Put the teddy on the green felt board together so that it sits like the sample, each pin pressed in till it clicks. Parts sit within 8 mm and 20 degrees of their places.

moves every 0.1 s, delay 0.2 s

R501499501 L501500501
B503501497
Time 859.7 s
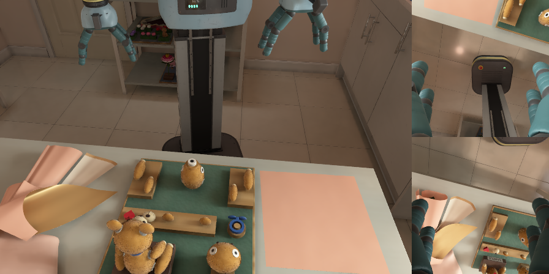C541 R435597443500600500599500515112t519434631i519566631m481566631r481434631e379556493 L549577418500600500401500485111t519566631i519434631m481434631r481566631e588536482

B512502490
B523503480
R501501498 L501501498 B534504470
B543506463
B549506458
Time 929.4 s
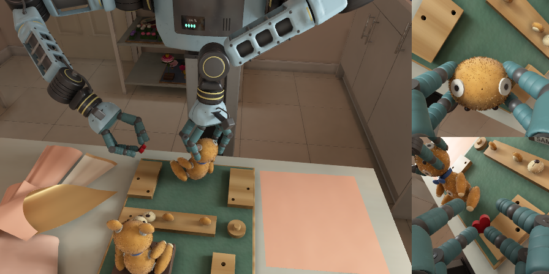C541 R456635396574560470436548440034t518475631i519525631m481512629r481489629e378573473 L500633390491599486416485448046t520531630i519468630m481467631r481532631e572543412

R554489492 L517503496514467509500
R567490488 L517503495513467509500
R566497488e525486442 L517503495513468509500
R555504489e527488448 L515504496512470509500
R536507493e520492464 L512510498509477507500
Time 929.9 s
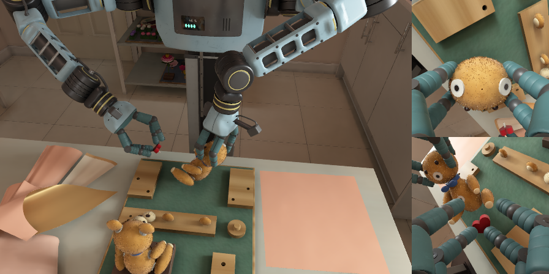C541 R469633394574561470436548440034t518475631i519525631m481512629r481489629e381572464 L506634389483599498450489414046t520531630i519468630m481467631r481532631e581547413

R519505497e512497480 L507515500506485504500
Re506499491 L504513501503492502500
L501508501
hold
hold
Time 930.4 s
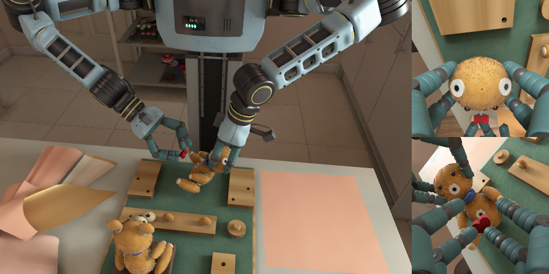C541 R484634391574561470436548440034t518475631i519525631m481512629r481489629e388569450 L510638387475597503477497403046t520531630i519468630m481467631r481532631e587550414

hold
hold
R506506501496497501500
R511512502492495501500
R515517501492495501500
R516518500
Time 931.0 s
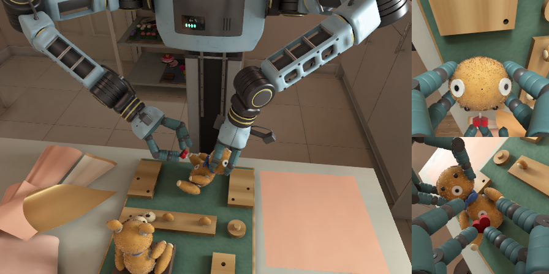C541 R484635391574560470437548439034t518475631i519525631m481512629r481489629e389569450 L510639387474597503479497402046t520531630i519468630m481467631r481532631e587551414

R515515499
R513512499
R510509499
R507507499
R505505500
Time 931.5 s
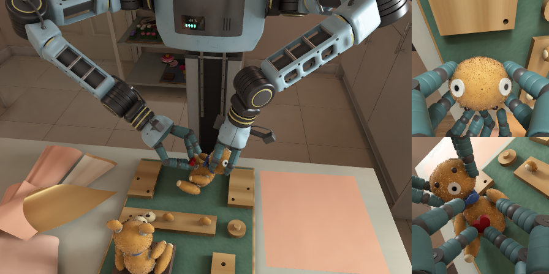C541 R490641390575559469439543433034t518475631i519525631m481512629r481489629e393571444 L510639387474597503479497402046t520531630i519468630m481467631r481532631e587551414

hold
R502501501
hold
hold
hold
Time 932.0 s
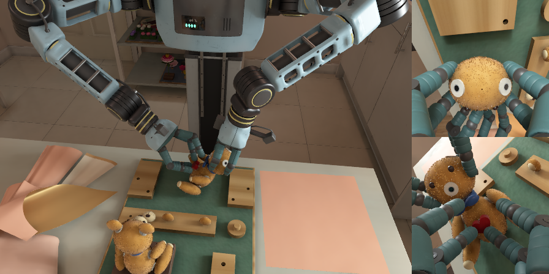C541 R491643390575559469439543433034t518475631i519525631m481512629r481489629e395571442 L510639387474597503479497402046t520531630i519468630m481467631r481532631e587551414

R504502501
R507505500
R509508499
R510509499
R509509499
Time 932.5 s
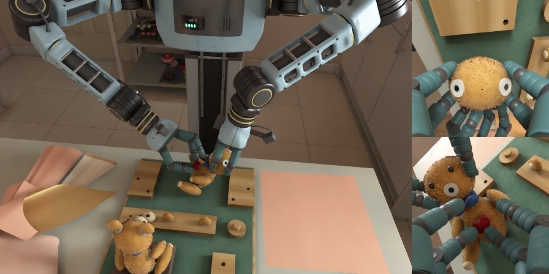C541 R492644390575559469439543433034t518475631i519525631m481512629r481489629e396570441 L511639387475597503479497402046t520531630i519468630m481467631r481532631e587551414

hold
R504504499
R500501500
R497498500
R496496501
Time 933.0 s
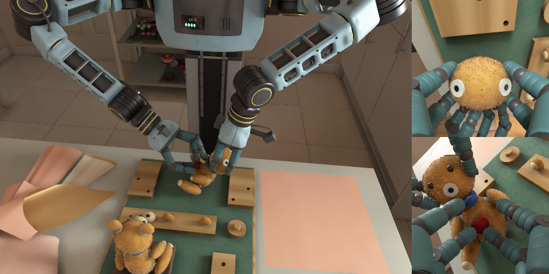C541 R493644390575559469439543433034t518475631i519525631m481511628r481487629e397570440 L511639387475597502479497402047t520531630i519468630m481467631r481532631e586551414

R496496501
R497496502
hold
R500498502
hold
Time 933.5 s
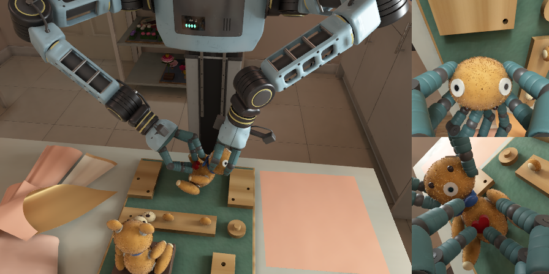C541 R491643390575559469439543433034t518475631i519525631m481511629r481488629e395571442 L510639387474597503479497402046t520531630i519468630m481467631r481532631e587551414

L501500501
Rm500506500r500496500
Rm500506499r500494499
hold
Rm500509500r500492500
Rm500507502r500494502
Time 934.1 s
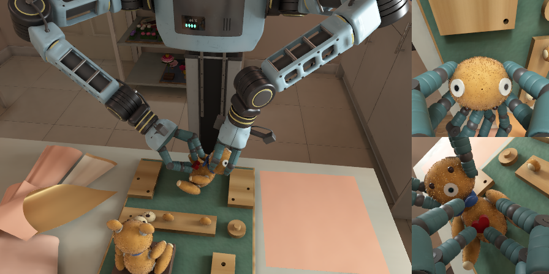C541 R491643390575559469439543433034t518475631i519525631m481512628r481488629e395571442 L510639387474597503479497402046t520531630i519468630m481467631r481532631e587551414

Rm500504503r500496502
hold
Rr500500501
hold
hold
R493493505t500499500i500501500m500505501r500496501
